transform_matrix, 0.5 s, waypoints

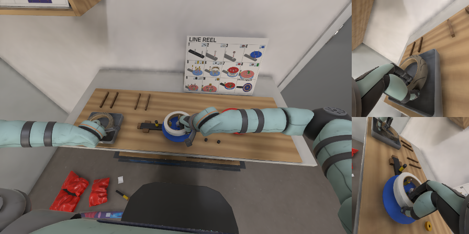R 402 -5 82, -3 -3 -100, 77 63 -4, 12, tips 13 25 104, 18 49 106, 3 51 105. L 379 373 52, 6 7 -100, -72 -69 -9, 13, tips 13 -25 104, 17 -50 105, 4 -52 106. Base. Camera 129 8 587, 56 5 -83, 8 -100 -1
right matrix: -0.634 0.773 -0.027 0.402 0.773 0.634 -0.028 -0.005 -0.005 -0.039 -0.999 0.082; gripper: 0.012; thumb: 0.013 0.025 0.104; index: 0.018 0.049 0.106; middle: 0.003 0.051 0.105
left matrix: 0.688 -0.723 0.060 0.379 -0.725 -0.685 0.069 0.373 -0.009 -0.090 -0.996 0.052; gripper: 0.013; thumb: 0.013 -0.025 0.104; index: 0.017 -0.050 0.105; middle: 0.004 -0.052 0.106
base: 0.000 0.000 0.000

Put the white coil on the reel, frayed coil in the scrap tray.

right matrix: -0.634 0.773 -0.004 0.399 0.773 0.634 -0.015 -0.007 -0.009 -0.013 -1.000 0.074; gripper: 0.000; thumb: 0.016 0.044 0.098; index: 0.017 0.036 0.101; middle: 0.004 0.045 0.103
left matrix: 0.688 -0.723 0.055 0.379 -0.725 -0.686 0.063 0.373 -0.008 -0.083 -0.997 0.042; gripper: 0.000; thumb: 0.014 -0.041 0.099; index: 0.017 -0.040 0.102; middle: 0.004 -0.044 0.102
